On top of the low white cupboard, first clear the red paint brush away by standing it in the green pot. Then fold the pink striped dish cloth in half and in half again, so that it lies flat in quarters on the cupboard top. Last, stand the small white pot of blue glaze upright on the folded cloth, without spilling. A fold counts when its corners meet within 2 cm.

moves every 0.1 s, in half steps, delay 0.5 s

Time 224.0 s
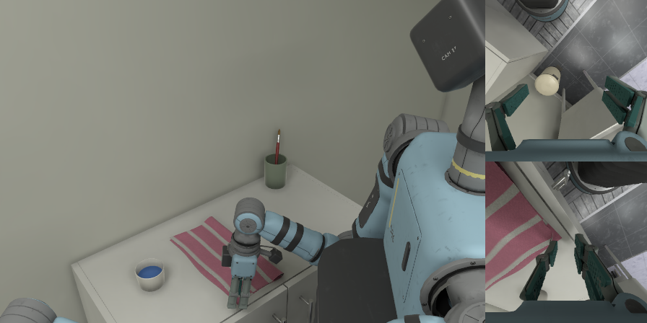C532 R494705436484599496510497401030e558672432 L434669337500600500487500401120e492625329

R523496548506462494500
R522496546504464496500
R522496544503466497500
R518496534504474499500
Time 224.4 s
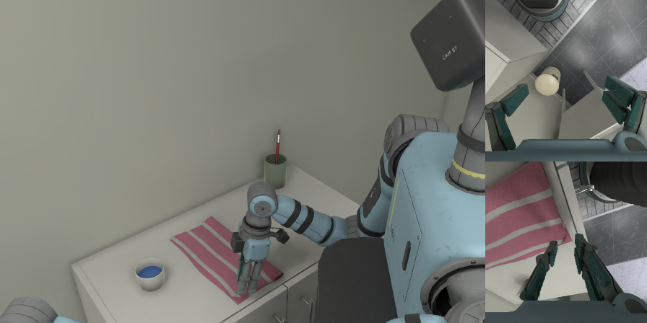C532 R499702444483598493536500407030e563670446 L434669337500600500487500401120e492625329

R509498517
hold
R499500499500500500500
hold
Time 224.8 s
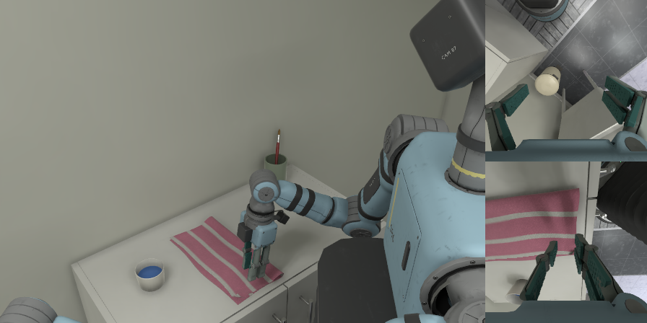C532 R503701453488599492557501418030e565667456 L434669337500600500487500401120e492625329

hold
R500502500
R500506500e500506500 L500506500e500506500
R500508500e500510500 L500508500e500510500
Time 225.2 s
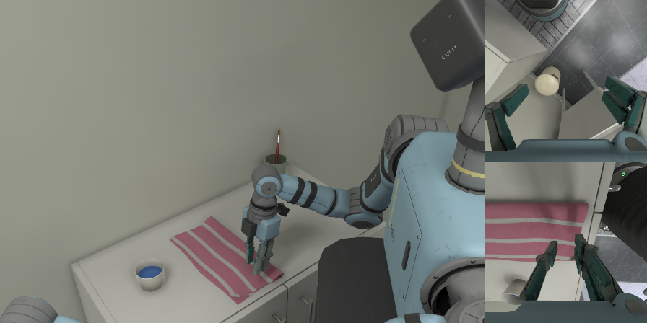C532 R504701456489599493564502423030e568664461 L434669337500600500487500401120e492625329

L500506500
R500500500 L500500500
hold
hold
hold
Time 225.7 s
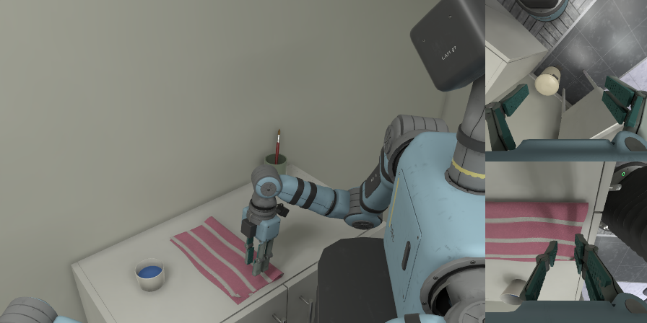C532 R504702456488599493564502423030e568666461 L434670337500600500487500401120e492626329

R499524499507500493508
R499546496512500484500
R501550493511502483500
R501540493507502487500
R501522496504500493500
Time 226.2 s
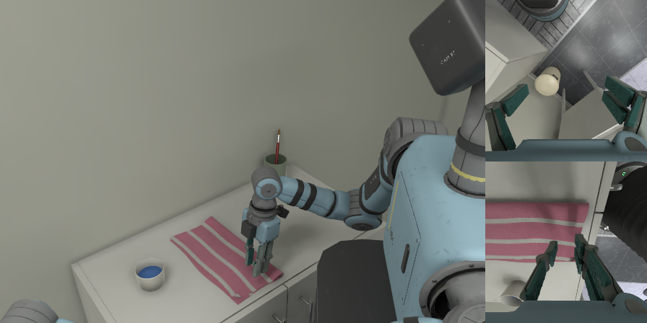C532 R504702456488599493564502423030e568666461 L434670337500600500487500401120e492626329

R501508499503500497500
hold
hold
R501504501500500500490
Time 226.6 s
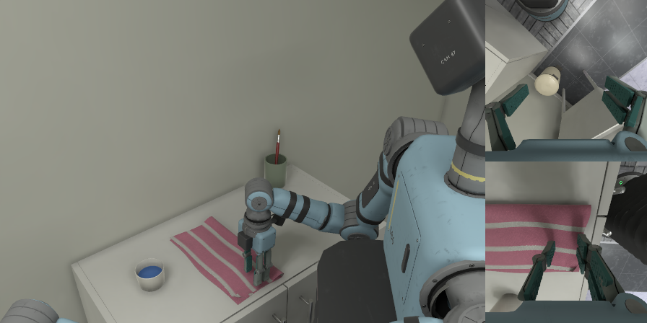C532 R504711455498600499564500423038e563670451 L434670337500600500487500401120e492626329

R501506501500500500490
R501506501500500500490
R500506500501500501490
R500506500501500501490
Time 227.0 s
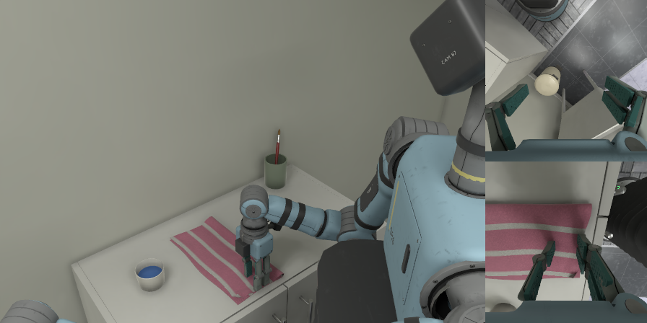C532 R504712455500600500564500423038e562670450 L434670337500600500487500401120e492626329

R501506501500500500491
R500506503500500500491
R499504501500500500495
hold
